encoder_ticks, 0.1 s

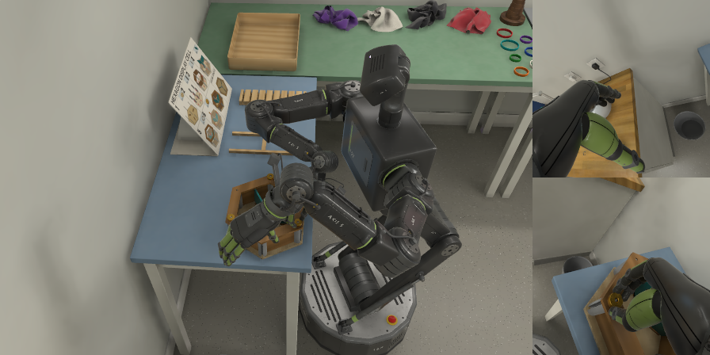R joints 88 6 -89 127 52 -99 100, 322 76 964, 0 0 -100, 95 30 0, 16, tips 15 31 124, 23 64 126, 5 60 124, -10 43 56, -22 42 51. L joints 125 50 -81 73 87 -97 23, 524 341 1286, -1 0 -100, -100 0 1, 96, tips 15 12 123, 21 -106 124, 4 -106 125, -13 -107 122, -28 -104 102. Torso joints 405. Base. Camera 621 955 2207, -15 -65 -75, -97 26 -3
3050,2117,1030,3494,2641,919,3187,16,15,31,124,23,64,126,5,60,124,-10,43,56,-22,42,51,3469,2615,1129,2879,3033,939,2307,96,15,12,123,21,-106,124,4,-106,125,-13,-107,122,-28,-104,102,405,0,0,2048

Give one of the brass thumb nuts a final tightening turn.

3050,2114,1030,3493,2642,916,3192,1,28,63,110,20,42,117,5,49,119,-11,43,55,-21,41,52,3469,2615,1129,2879,3033,939,2307,96,15,12,123,21,-106,124,4,-106,125,-13,-107,122,-28,-104,102,405,0,0,2048
